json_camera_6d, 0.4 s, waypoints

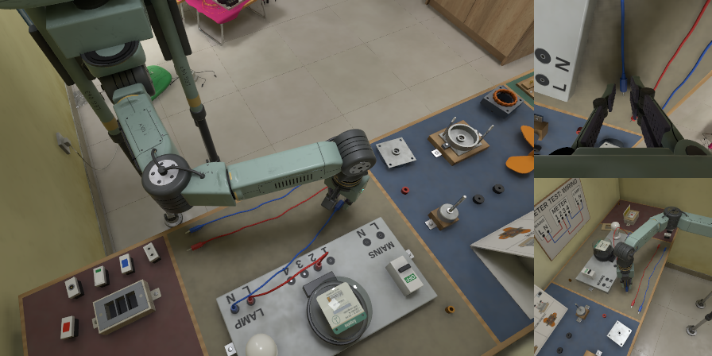R 190 58 867, 9 44 90, -78 -52 34, 24. Base. Camera 836, -4 -50 -86
{"arm": {"position": [0.190, 0.058, 0.867], "rotation": [-0.616, 0.731, -0.293, -0.782, -0.525, 0.335], "gripper": 0.024}, "base": [0.000, 0.000, 0.000]}

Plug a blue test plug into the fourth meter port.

{"arm": {"position": [0.188, 0.077, 0.895], "rotation": [-0.615, 0.729, -0.299, -0.783, -0.522, 0.337], "gripper": 0.024}, "base": [0.000, 0.000, 0.000]}
